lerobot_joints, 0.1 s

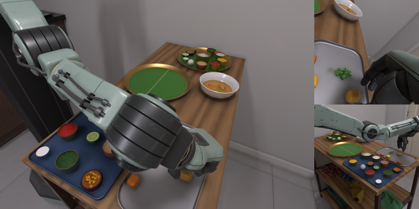R joints 6 58 41 36 -90 -74, 808 45 75, 0 0 -100, 34 94 0, 38, tips 20 28 149, 31 85 150, 8 85 150, -13 48 80. Torso joints 612. Base. Camera 874 -172 456, -46 60 -65, 77 63 4
{"j1.pos": 6.2, "j2.pos": 58.4, "j3.pos": 40.9, "j4.pos": 35.7, "j5.pos": -89.6, "j6.pos": -73.8, "grip.pos": 33, "thumb_x.pos": 19.7, "thumb_y.pos": 27.5, "thumb_z.pos": 148.8, "index_x.pos": 30.5, "index_y.pos": 85.0, "index_z.pos": 149.9, "middle_x.pos": 8.3, "middle_y.pos": 85.2, "middle_z.pos": 149.6, "ring_x.pos": -13.4, "ring_y.pos": 48.1, "ring_z.pos": 79.7, "t1.pos": 611.8, "forward.pos": 0.0, "left.pos": 0.0, "turn_left.pos": 0.0}

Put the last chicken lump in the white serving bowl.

{"j1.pos": 5.6, "j2.pos": 57.3, "j3.pos": 41.4, "j4.pos": 35.6, "j5.pos": -88.7, "j6.pos": -73.6, "grip.pos": 45, "thumb_x.pos": 19.8, "thumb_y.pos": 20.3, "thumb_z.pos": 148.8, "index_x.pos": 30.5, "index_y.pos": 91.9, "index_z.pos": 149.8, "middle_x.pos": 8.3, "middle_y.pos": 91.4, "middle_z.pos": 149.6, "ring_x.pos": -13.4, "ring_y.pos": 47.9, "ring_z.pos": 79.6, "t1.pos": 611.8, "forward.pos": 0.0, "left.pos": 0.0, "turn_left.pos": 0.0}
